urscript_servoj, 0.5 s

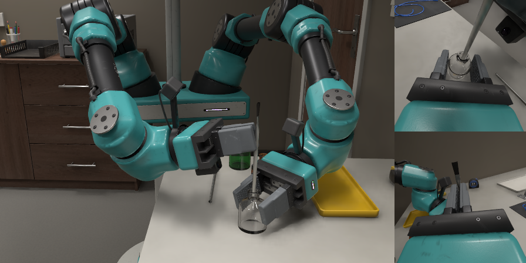R joints -1 74 46 104 63 47, 876 22 151, 48 84 26, 87 -50 1, 5. L joints -1 74 45 67 46 71, 884 35 40, 47 -82 -31, -87 -50 0, 46. Camera 1438 -143 361, -93 15 -33, 15 99 0
servoj([-0.0200, 1.3001, 0.8011, 1.8123, 1.1069, 0.8146]) # right
rq_move(242) # right
servoj([-0.0109, 1.2931, 0.7773, 1.1772, 0.7981, 1.2328]) # left
rq_move(131) # left

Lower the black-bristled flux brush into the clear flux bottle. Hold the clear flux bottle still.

servoj([-0.0157, 1.3452, 0.7653, 1.7299, 1.0463, 0.8489]) # right
rq_move(255) # right
rq_move(158) # left
